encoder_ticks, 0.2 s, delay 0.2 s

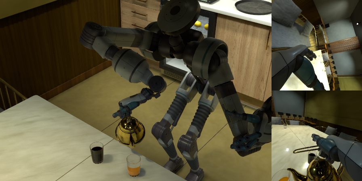R joints 148 11 -108 116 -117 105 -21, 699 84 947, 45 8 -89, 59 -78 22, 0, tips 84 117 99, 33 58 73, 7 55 67. L joints 52 37 50 117 70 -82 93, 624 599 1135, 72 -69 11, -67 -64 38, 119, tips 21 13 152, 30 -130 154, 6 -130 154. Torso joints 284. Camera 1731 1066 2050, -63 -56 -54, -65 76 -2
3737,2178,814,3368,716,3242,1812,0,84,117,99,33,58,73,7,55,67,2645,2471,2618,3385,2846,1121,3110,119,21,13,152,30,-130,154,6,-130,154,284

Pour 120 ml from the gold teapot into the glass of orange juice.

3737,2162,812,3341,739,3243,1764,0,84,118,99,33,60,71,7,57,67,2645,2471,2619,3386,2847,1120,3110,119,21,13,152,30,-130,154,6,-130,154,284
